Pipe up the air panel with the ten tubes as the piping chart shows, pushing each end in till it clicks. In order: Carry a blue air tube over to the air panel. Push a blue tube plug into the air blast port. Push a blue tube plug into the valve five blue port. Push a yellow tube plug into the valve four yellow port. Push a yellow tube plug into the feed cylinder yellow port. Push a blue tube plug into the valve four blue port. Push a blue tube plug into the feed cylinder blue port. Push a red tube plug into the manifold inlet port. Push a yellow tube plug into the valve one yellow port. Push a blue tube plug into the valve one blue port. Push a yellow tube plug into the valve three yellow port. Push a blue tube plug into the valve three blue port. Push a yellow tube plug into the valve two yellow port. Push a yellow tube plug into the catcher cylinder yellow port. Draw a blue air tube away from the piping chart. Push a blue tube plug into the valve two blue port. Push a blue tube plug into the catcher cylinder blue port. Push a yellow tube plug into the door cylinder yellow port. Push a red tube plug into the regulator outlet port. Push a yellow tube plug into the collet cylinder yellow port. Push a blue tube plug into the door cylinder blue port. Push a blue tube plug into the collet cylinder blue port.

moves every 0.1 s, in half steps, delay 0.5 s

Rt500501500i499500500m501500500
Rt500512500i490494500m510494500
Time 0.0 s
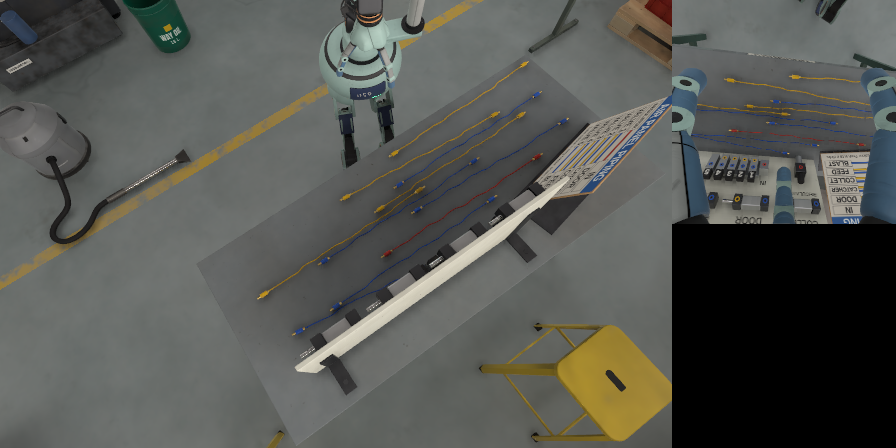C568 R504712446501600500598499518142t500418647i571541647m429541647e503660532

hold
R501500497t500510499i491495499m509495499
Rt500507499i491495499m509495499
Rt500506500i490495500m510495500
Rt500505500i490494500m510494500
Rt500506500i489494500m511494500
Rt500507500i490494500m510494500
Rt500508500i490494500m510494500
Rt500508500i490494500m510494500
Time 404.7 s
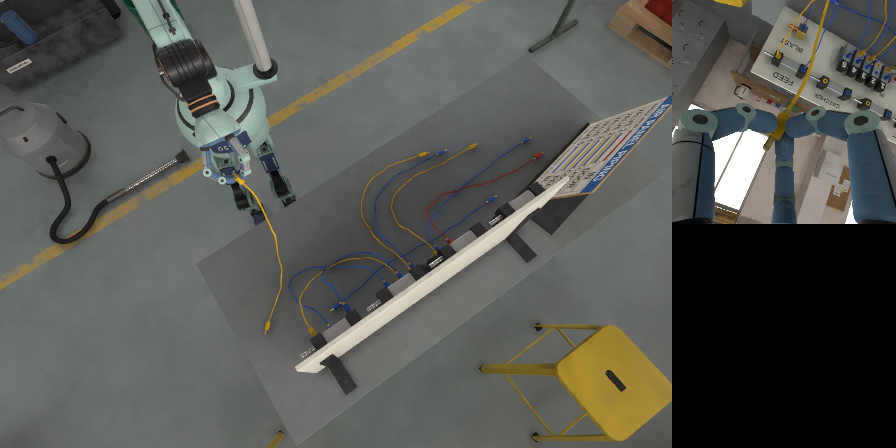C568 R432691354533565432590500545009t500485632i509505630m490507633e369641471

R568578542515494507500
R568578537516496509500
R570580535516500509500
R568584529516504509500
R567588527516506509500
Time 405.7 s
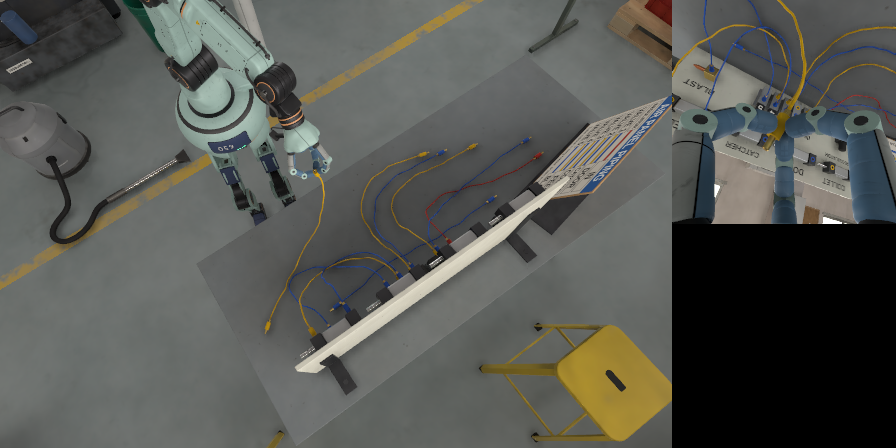C568 R468734378526587457585500553009t500485632i509505630m490507633e387645455

R531606479520516508500
R520606467522518507500
R513602457522518507500
R505600447519518506500
R498594441517520505500
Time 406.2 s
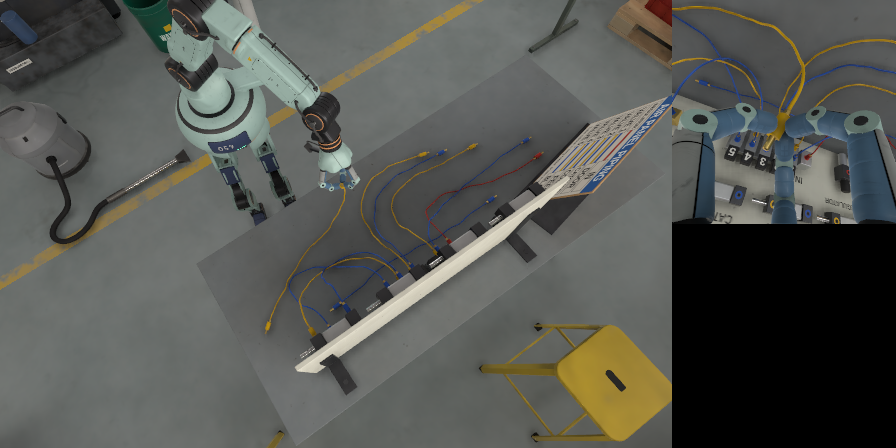C568 R482760380513595472590501543009t500485632i509505630m489507633e410658442

R493584437516520503500
R490574436513518502500
R490554446509514501500
R491536463504512501500
R495518480
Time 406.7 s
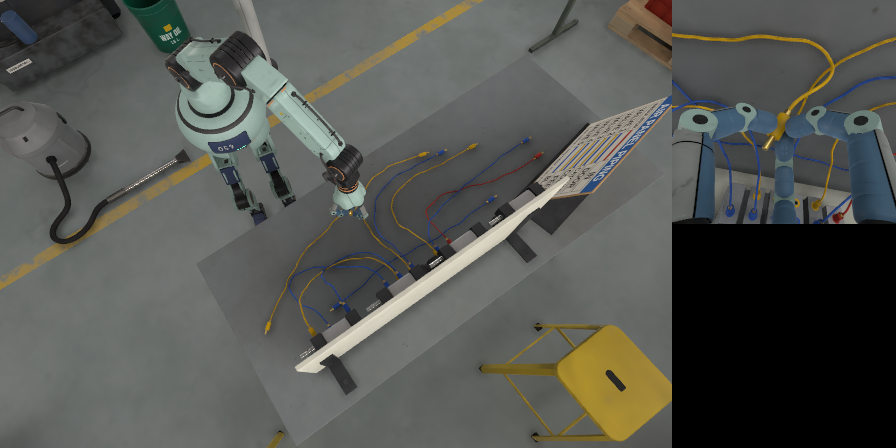C568 R486788369502599490596500527009t500485632i509505630m489506633e426682425

R498506494500502500500
R500500500
hold
R501502497
R502508493
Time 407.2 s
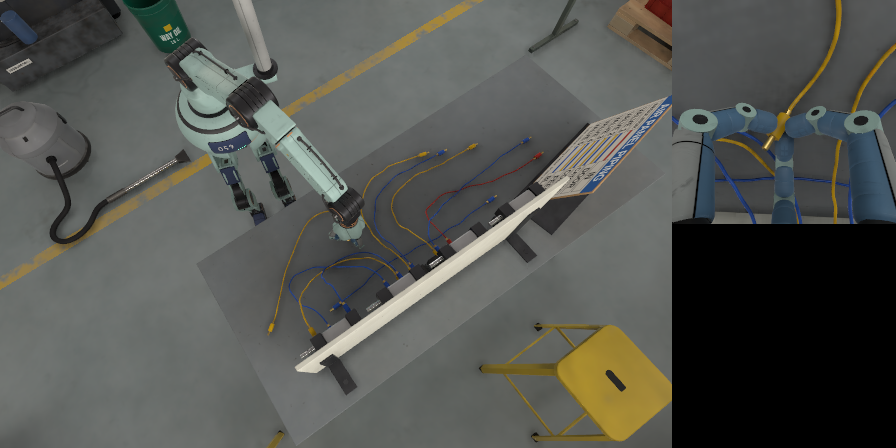C568 R484804356500600500599500513009t500485632i509505630m489506633e429704413

R502516487
R501518485
R501516485
R501510491t500502499m502496496
Ri501500501m502497497
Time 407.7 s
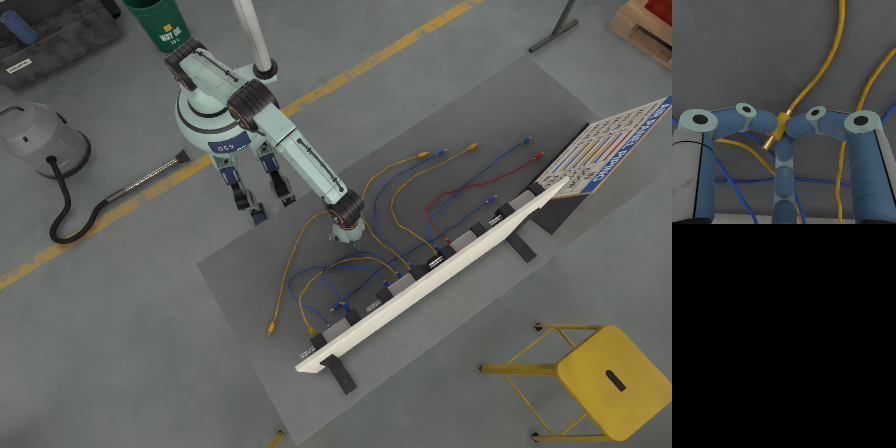C568 R484804355500600500599500513009t500485632i509505630m489506633e429706412

R499502498t500503499i500500502m503498498
hold
hold
Rt500499499i504503502m499500499
Rt500491499i512507502m491504499
